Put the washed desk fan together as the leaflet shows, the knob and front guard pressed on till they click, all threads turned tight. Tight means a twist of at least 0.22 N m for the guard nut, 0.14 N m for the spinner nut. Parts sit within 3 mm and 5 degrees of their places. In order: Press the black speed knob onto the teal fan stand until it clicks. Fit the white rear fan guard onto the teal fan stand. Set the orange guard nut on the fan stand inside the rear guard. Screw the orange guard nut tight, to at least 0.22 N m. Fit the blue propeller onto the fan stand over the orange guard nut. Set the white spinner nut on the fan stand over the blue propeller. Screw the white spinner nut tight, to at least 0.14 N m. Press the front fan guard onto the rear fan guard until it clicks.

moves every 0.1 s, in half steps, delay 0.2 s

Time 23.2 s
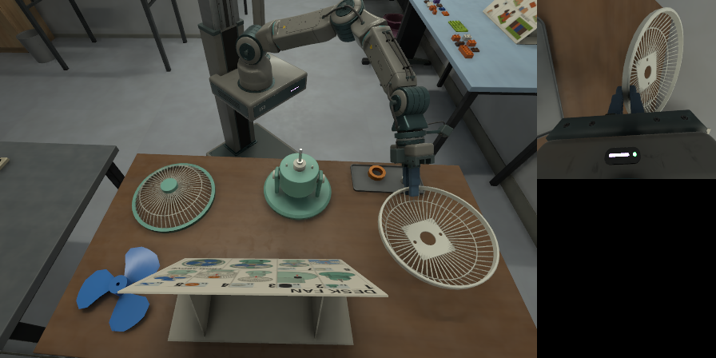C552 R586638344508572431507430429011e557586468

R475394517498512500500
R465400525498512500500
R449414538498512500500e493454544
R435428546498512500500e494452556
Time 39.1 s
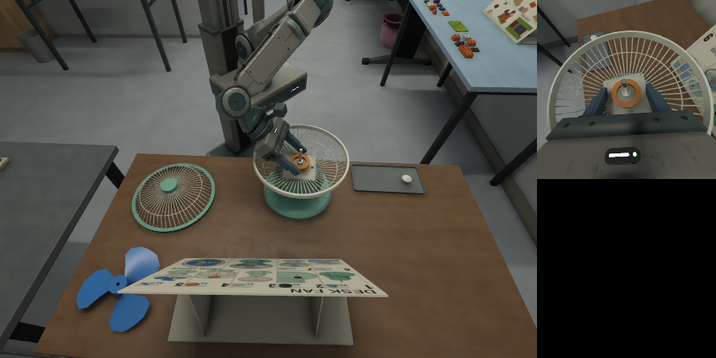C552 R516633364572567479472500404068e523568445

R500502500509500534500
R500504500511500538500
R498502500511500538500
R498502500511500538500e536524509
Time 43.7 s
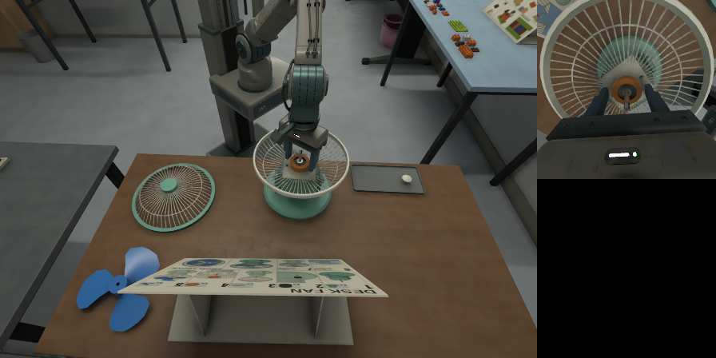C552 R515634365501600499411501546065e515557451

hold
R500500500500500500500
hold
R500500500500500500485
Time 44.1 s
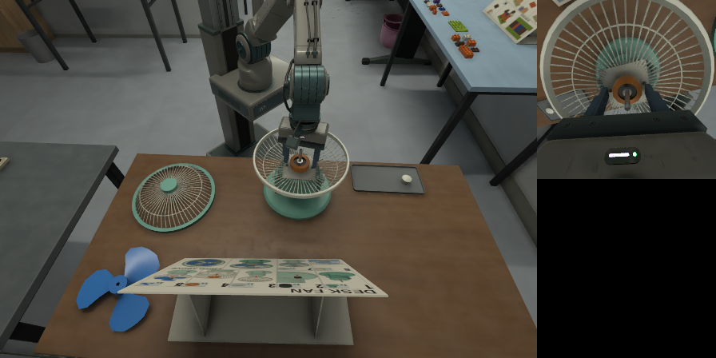C552 R515634365501600499404501528065e514557451

hold
hold
hold
R502500500500508500500
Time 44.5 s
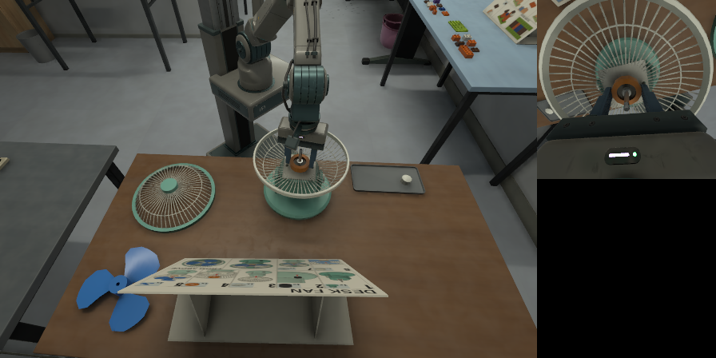C552 R515634365500600499404501528052e514557451

R502500500500546500500
R502500500500588500500e526512503
R502500500500610500500
R502500500498614500500
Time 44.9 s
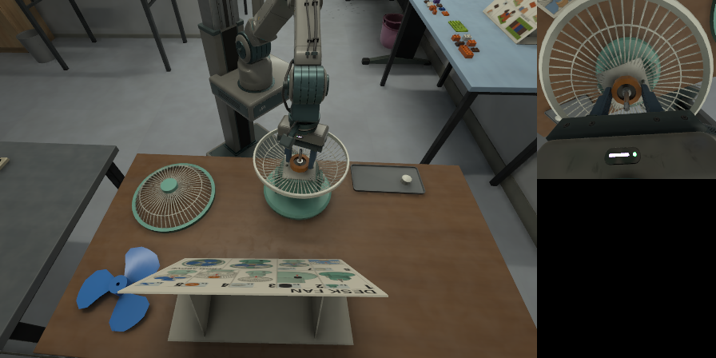C552 R515634365500600499417501556052e517558451

R502500500498614500500e530516503
R502498500498614498500
R502498498498614498500e532522501
R502498498498614500500
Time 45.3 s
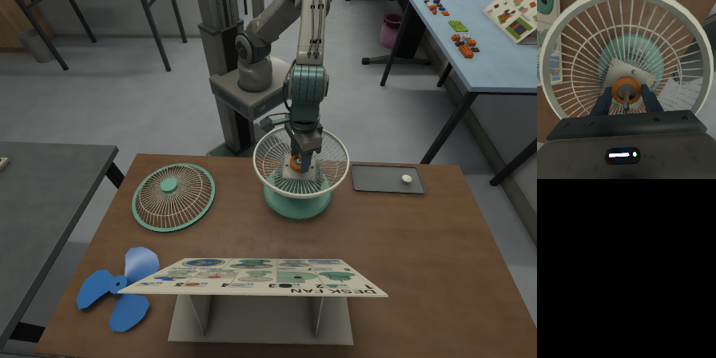C552 R515634365500600499485501599052e522561452

R502498498500614500500
R502498498498614498500e526522499
R502498498498614500500
R502498498498614500500
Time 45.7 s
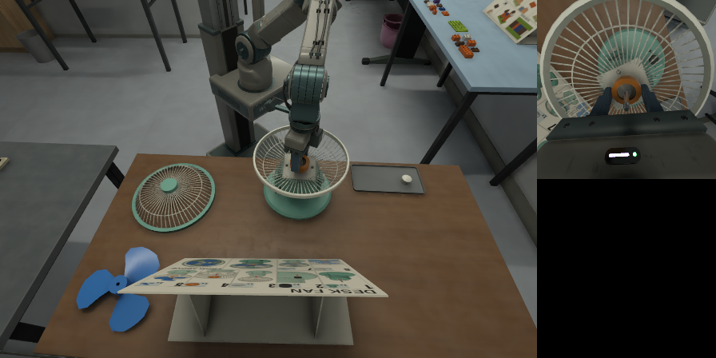C552 R515634365500600499562501578052e528566452

R502498498498614500500e526526497
R502498498498614500500
R502498498498614500500
R500498498498614500500e522528495
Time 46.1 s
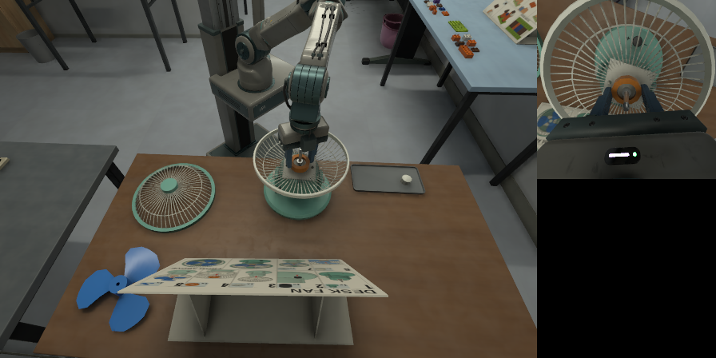C552 R515634365499600500600501507052e533571451

R500498498498614500500
R500498498498614500500
R500498498498614500500e516528496
R500498498498614500500
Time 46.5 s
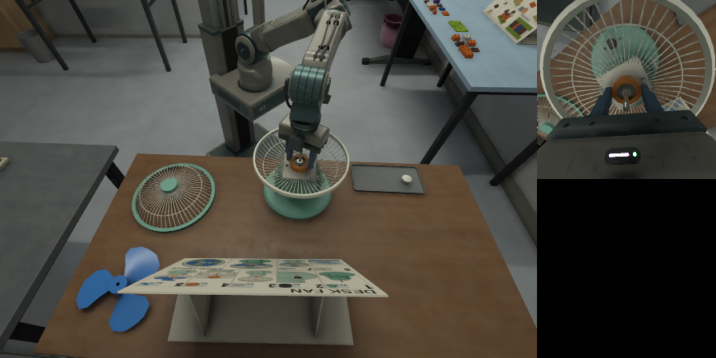C552 R515634365500600500573500432052e537576450

R500498498498614500500e516528496
R500498498498614500500
R500498498498614500500
R500498498498612500500e510524496
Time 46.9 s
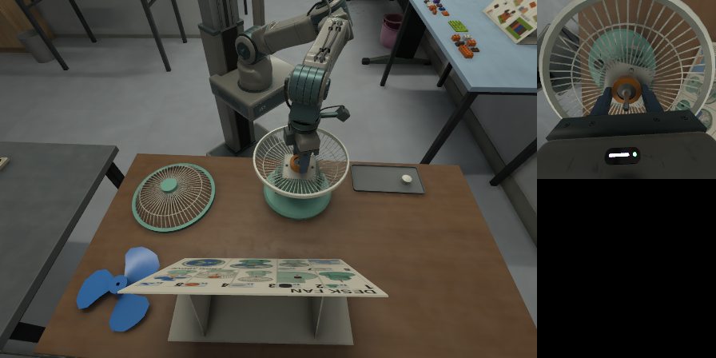C552 R515634365500600500499500400052e540582449

R500498498498612500500
R500498498498614500500e510524496
R500498500498614500500
R500498500498614500500e508520494
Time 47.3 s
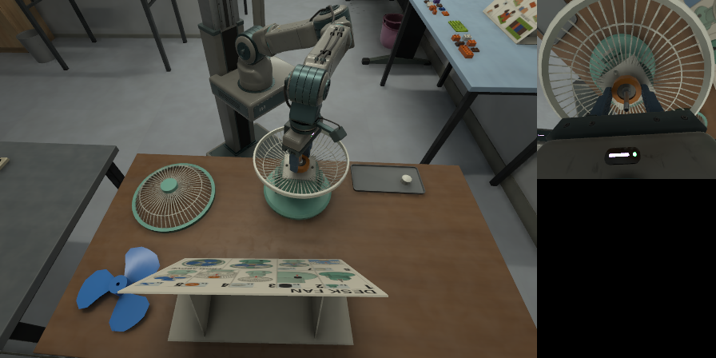C552 R515635365500600500427500432052e542586448

R500498500498614500500
R500498500498606500500e508522496
R502498500498568500500
R502498500500526500500
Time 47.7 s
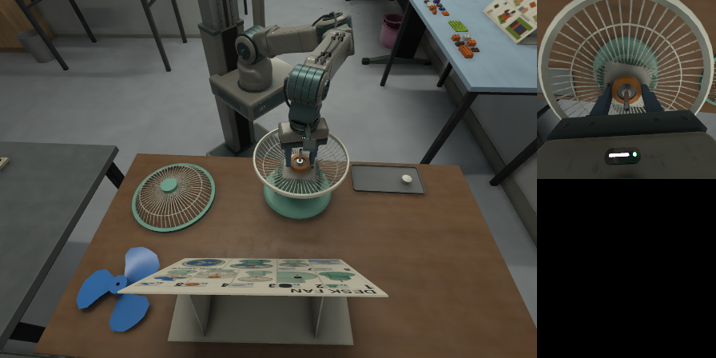C552 R515635365500600499401501513052e543591447

hold
hold
R502498500500500500514
hold
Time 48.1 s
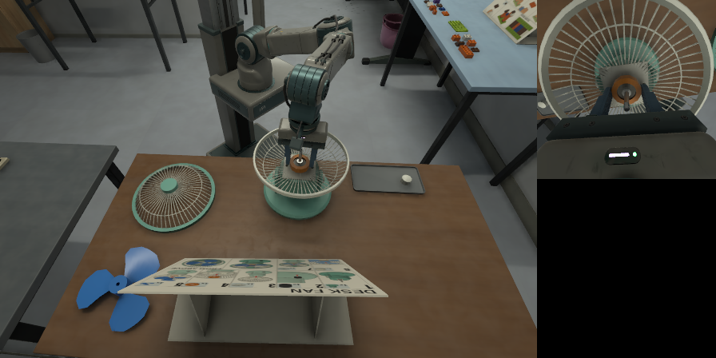C552 R515635365500600500402501518052e544591446

hold
hold
R498500500500492500500
R498500500500454500500
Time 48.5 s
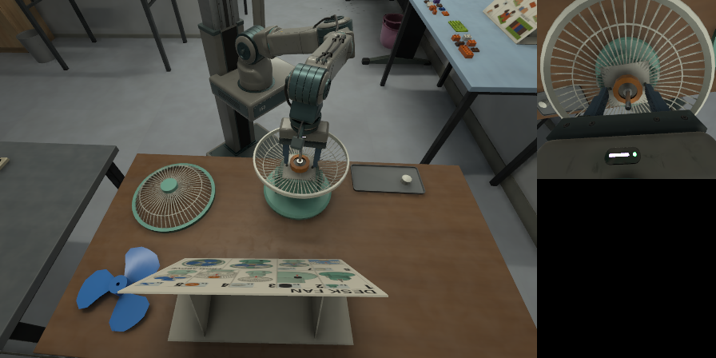C552 R516634365500600500402501518066e544591447

R498500500500412500500e496486502
R500500500500390500500
R500500500500386500500e494482504
R500500500500386500500
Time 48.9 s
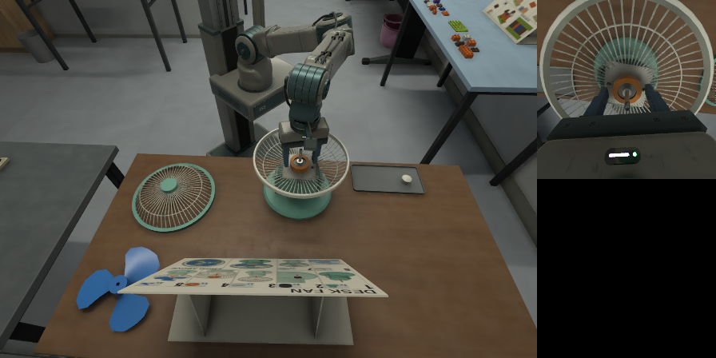C552 R515634365501600500406500466066e543589447

R500500500502388502500
R500500500500388502500e492480504
R498498500500386500500
R500500500500386500500e492480504
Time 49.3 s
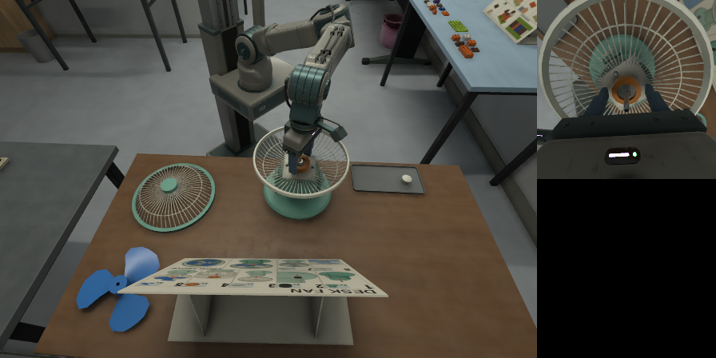C552 R515634365500600500460500408066e541584448

R498498500502386502500
R500500500502386502500
R500500500500388500500e488476506
R500500500500388500500
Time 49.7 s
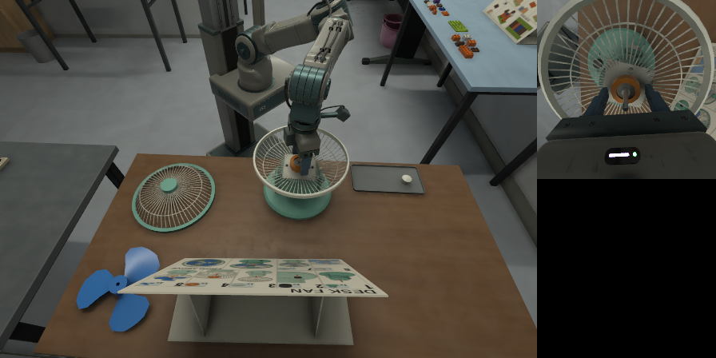C552 R515634365499600500541500409066e539579449

R502500502500386500500e488478506
R500498500502386500500
R498500500502388502500
R500500500500388502500e482474505
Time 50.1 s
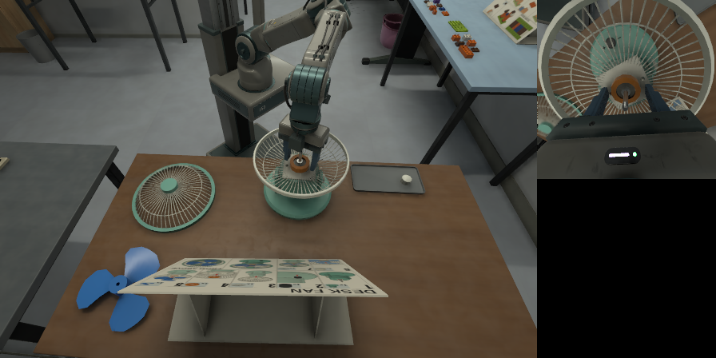C552 R515634365500600499595500468066e536574450

R500500500500386500500
R500500500500386500500e480476503
R500498500500386500500
R500500502500388500500
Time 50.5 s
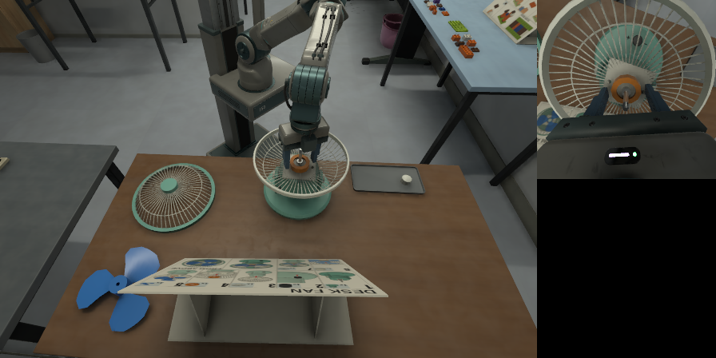C552 R515634365500600499588501547066e531568451

R500500500500388500500e476480501
R500500498500386502500
R500500500500386502500
R500498500500386500500e472480499
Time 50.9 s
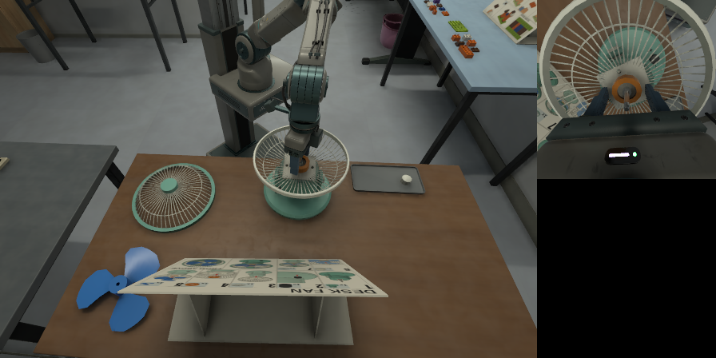C552 R515635365500600498525501597066e526564452

R500500500502388500500
R502502500502388500500
R498500500500394500500e476484499
R498498500500432500500
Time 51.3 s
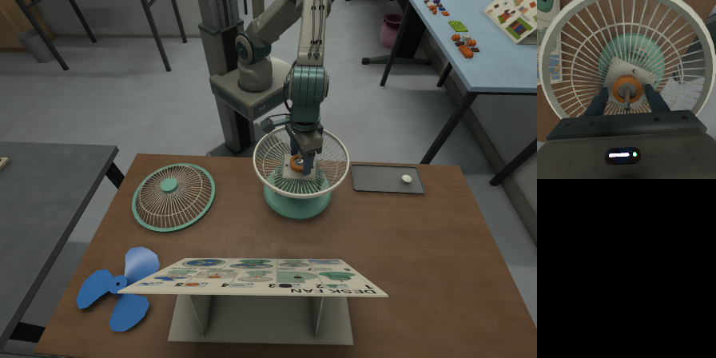C552 R515635365501600499446501584066e520560451

R502500502500474500500
hold
hold
R500500500500500500484
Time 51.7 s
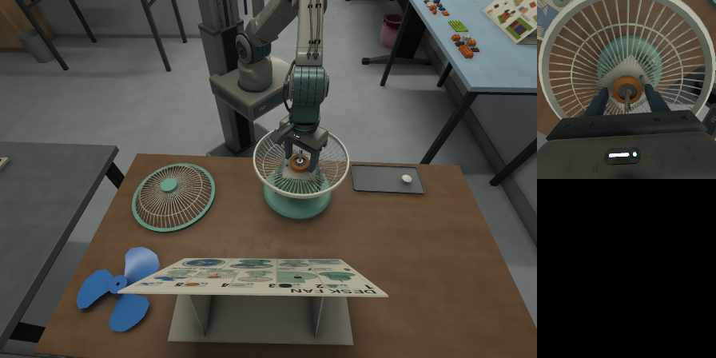C552 R515634365501600499423501564066e518559451

hold
hold
hold
R502500498500508500500
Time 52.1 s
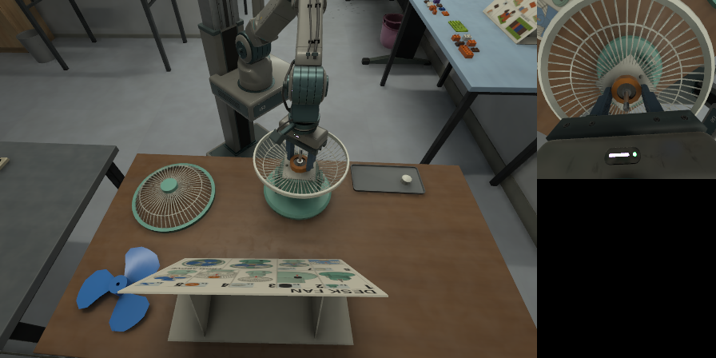C552 R515634365501600499423501564052e518559451

R500500498498546500500
R500500498498588500500
R500498498498610500500e528516503
R500498498500614500500
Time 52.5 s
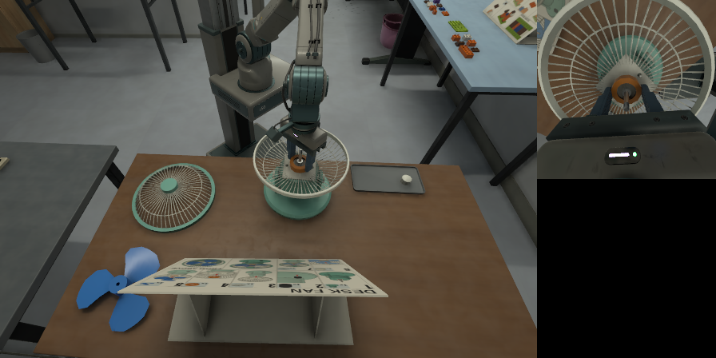C552 R515634365501600499447501585052e520559451

R500498498498614500500e532522501
R500498498498614500500
R500498498498616500500
R500498498498616500500e528524499
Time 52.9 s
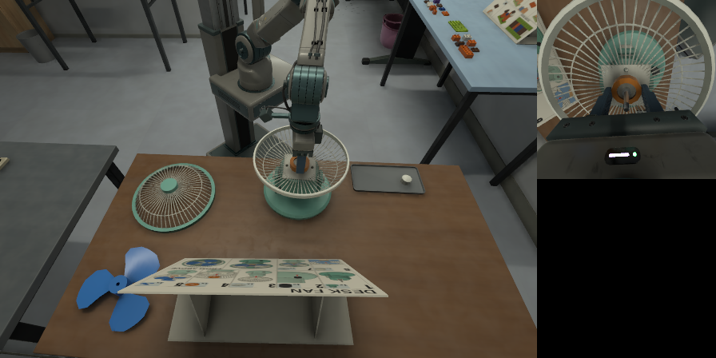C552 R515635365500600499526501597052e526564451

R500498498498614500500
R500498498498614500500e528526497
R500498498498614500500
R500498498498614500500e524528497
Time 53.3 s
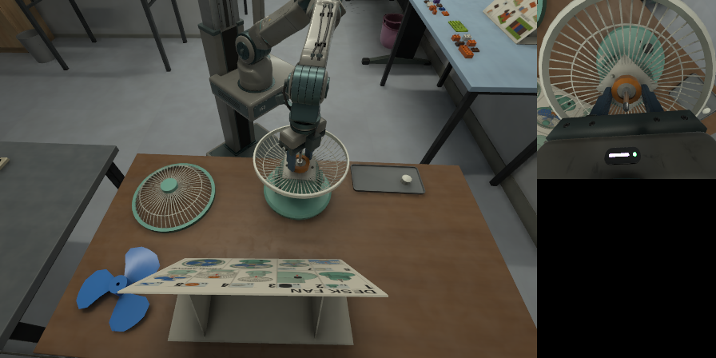C552 R515635365500600499589500546052e531569451

R500498498498614500500
R500498498498614500500
R500498498498614500500e518526495
R500498498498614500500
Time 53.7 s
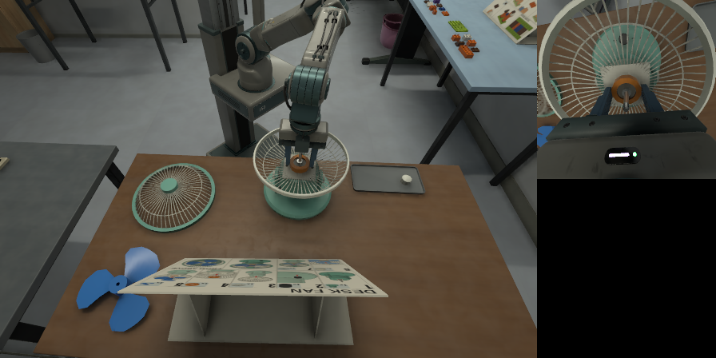C552 R515635365500600500594500466052e536574450

R500498498498614500500e518528495
R500498498498614500500
R502498498498612500500e514526496
R502498498498612500500
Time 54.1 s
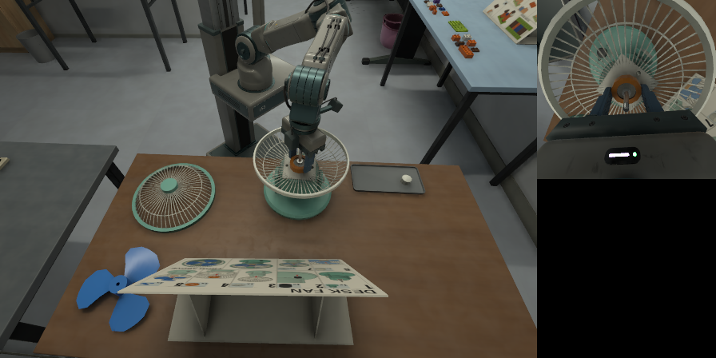C552 R515635365500600500539500408052e539579449

R502498498498614500500e512526496
R502498498498614500500
R502498498498614500500e510522496
R502498498498614498500e510522496
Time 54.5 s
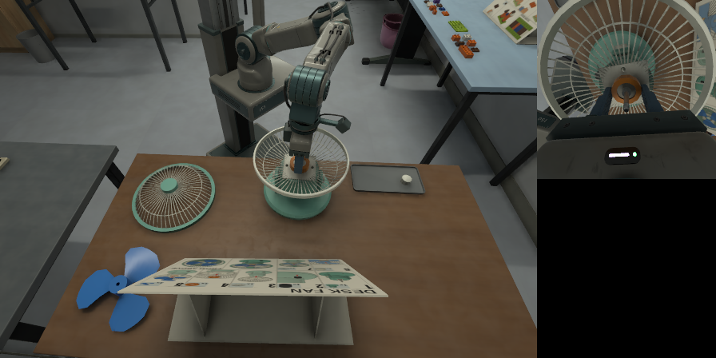C552 R515635365500600501450500413052e541585448

R502498498498614498500
R502498498498612500500e508522496
R502498498498612500500
R502498498498606500500e506518496
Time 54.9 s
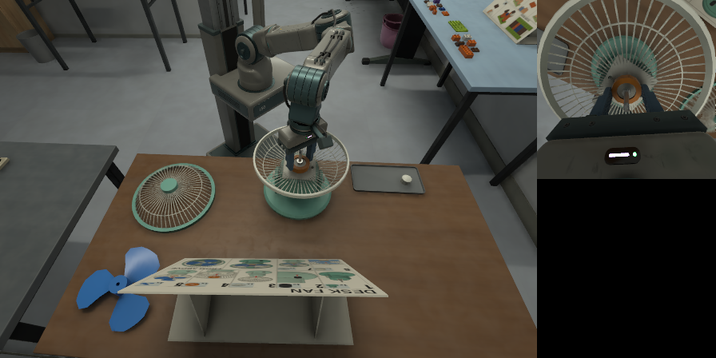C552 R515635365501600500405501467052e543589447

R502498498498568500500
R502498498498526500500
hold
hold
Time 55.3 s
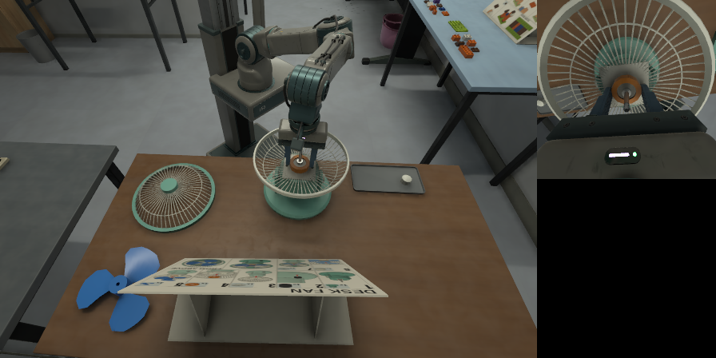C552 R515635365501600500402501518052e544591447

R502498498500500500514
hold
hold
hold
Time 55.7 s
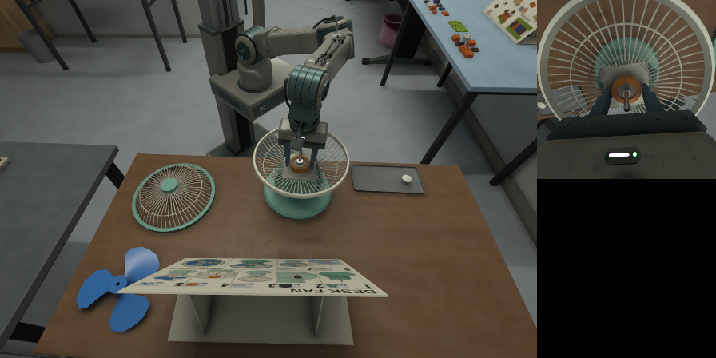C552 R515635365500600500402500518066e544591446

R498500500500492500500
R498500500500454500500
R500498500500412500500e498488506
R500498502500390500500
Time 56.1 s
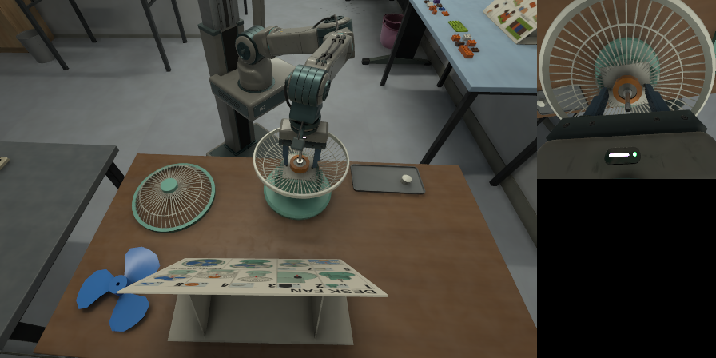C552 R515635365501600500400500496066e543590447

R500500500500386500500e494484504
R498500500500388500500
R500500500502388502500
R500500500502386502500e492480504
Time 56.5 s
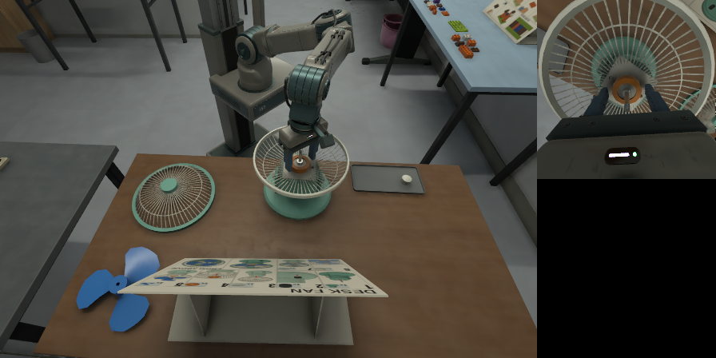C552 R515635365501600499427500432066e542587448

R500500500500386500500
R500500500500386500500e492478506
R500498502500386500500
R500500500502388502500e490480504
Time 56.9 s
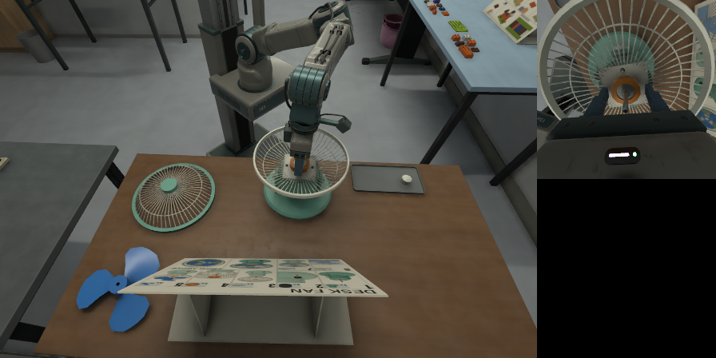C552 R515635365500600500501500400066e540582449

R498500500502388500500
R500500500500386500500e488478504
R500498500500386500500
R500500500500386502500
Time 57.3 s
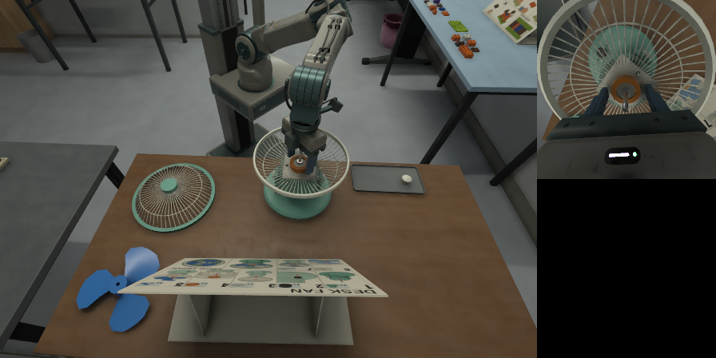C552 R515635365500600499574500432066e538577450

R500500500500388502500e484476504
R500500500500388500500
R500500500502386500500e480476503
R498498500502386500500
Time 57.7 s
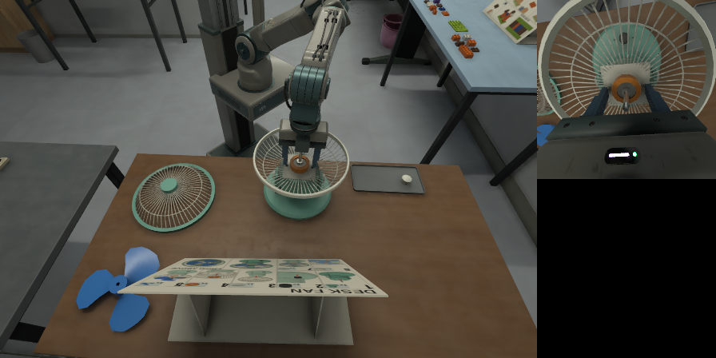C552 R515635365500600499598500518066e534572451

R500500500500386502500e480476503
R500500500500388502500
R500500500500388500500e476478503
R500500500500386500500
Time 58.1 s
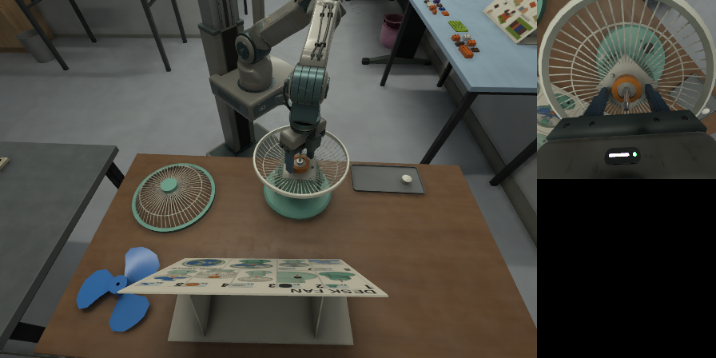C552 R515635365500600499554501584066e529566451

R500500502500386500500
R500498500500386500500e474482499
R500500500502388500500
R502502500500388502500
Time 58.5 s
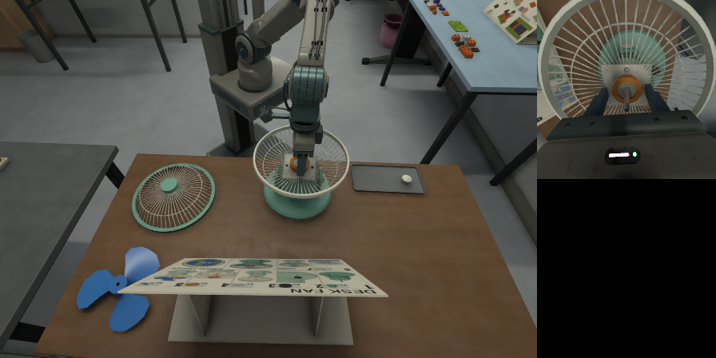C552 R515635365501600499484502599066e523562451

R500500500500394500500e476484499
R498498502500432500500
R500500500500474500500
hold
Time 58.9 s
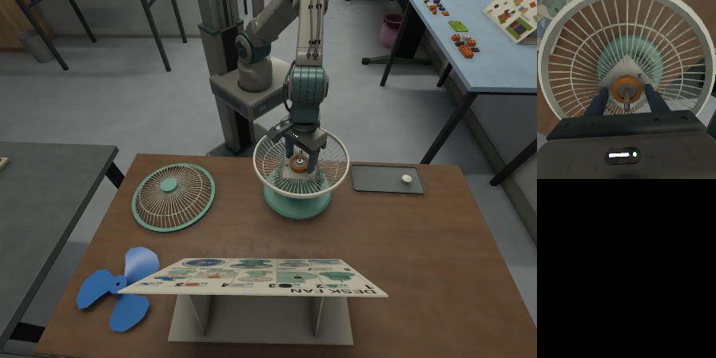C552 R515635365501600499425501566066e519559451

hold
R500500500500500500484
hold
hold
hold
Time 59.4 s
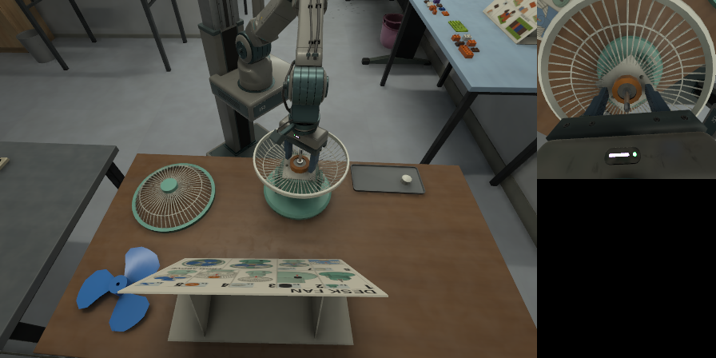C552 R515635365501600499423501564053e519559451

R502500498500508500500
R502500498500546500500
R500500498498588500500
R500500498498610500500e530516503
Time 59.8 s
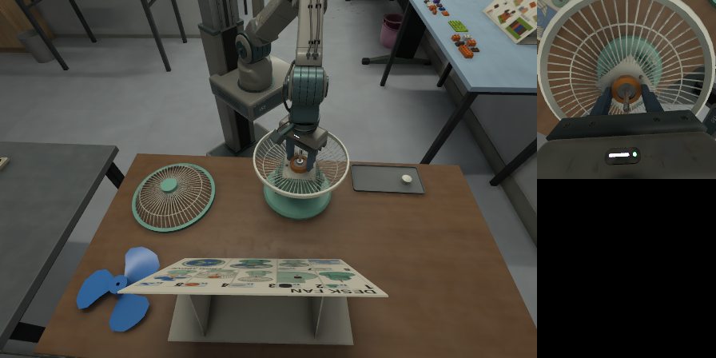C552 R515635365501600499427501568052e519559451

R500500498498614500500
R500500498500614500500
R500498498498616500500e528524499
R500498498498616500500
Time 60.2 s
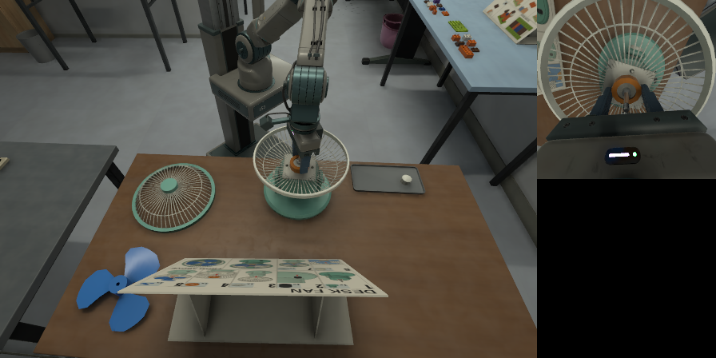C552 R515635365500600499495501600052e525563451

R500498498498614500500e530526499
R500498498498614498500
R500498498498616500500
R500498498498616500500e526528497
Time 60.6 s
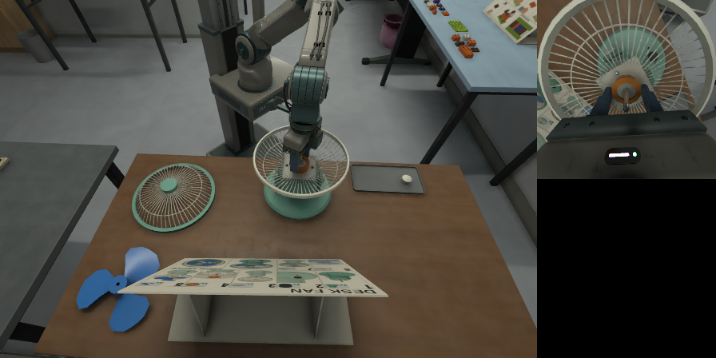C552 R515635365500600499570501572052e531568451

R500498498498614500500
R500498498498614500500
R500498498498614500500e520528495
R500498498498614500500
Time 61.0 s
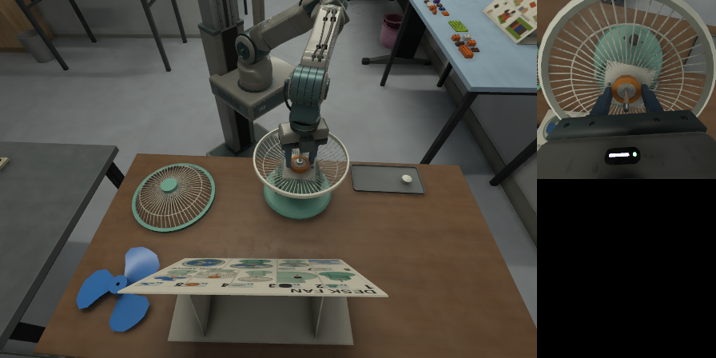C552 R515635365500600499599500487052e535573451

R500498498498614500500e518530495
R500498498498614500500
R500498498498614500500e516528494
R502498498498614500500
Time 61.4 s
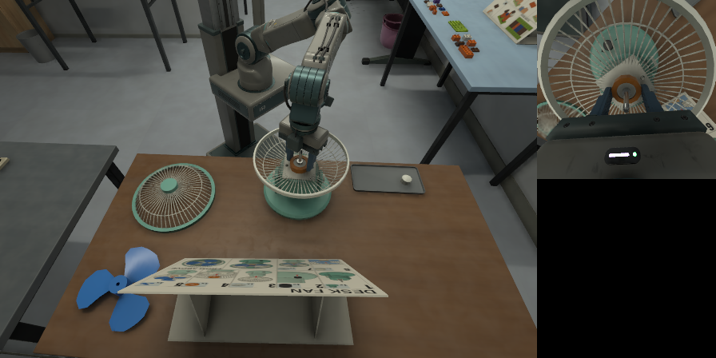C552 R515635365500600500566500425052e538579449

R502498498498614500500
R502498498498614500500e510524494
R502498498498614500500
R502498498498614498500e510524494
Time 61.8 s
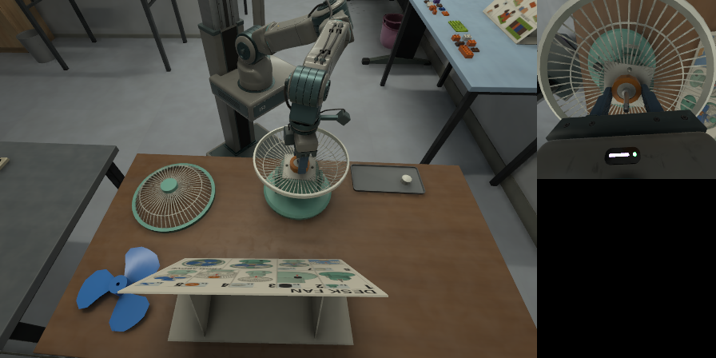C552 R515635365500600500490500401052e541584448

R502498498498614498500
R500498498498614500500e508522496
R500498498498614500500
R502498498498614500500e508522496
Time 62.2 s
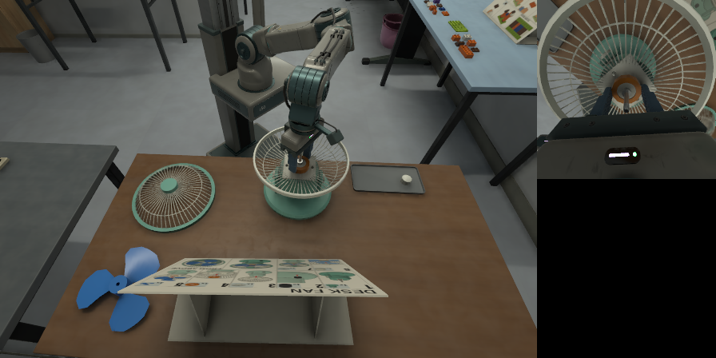C552 R515635365500600500414501448052e543588447

R502498498498608500500
R502498498498570500500
hold
hold
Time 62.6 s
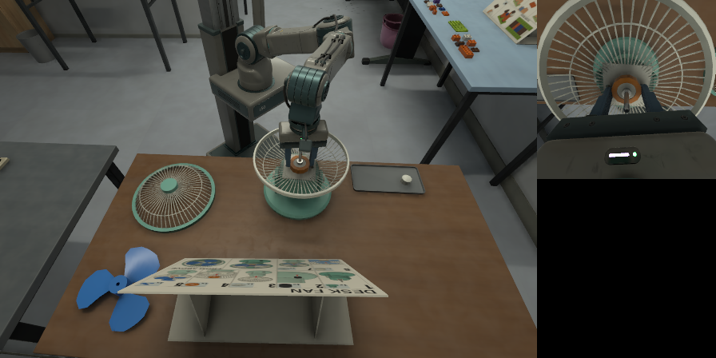C552 R515635365501600500401501513052e544591446

hold
R502498498500500500514
hold
hold
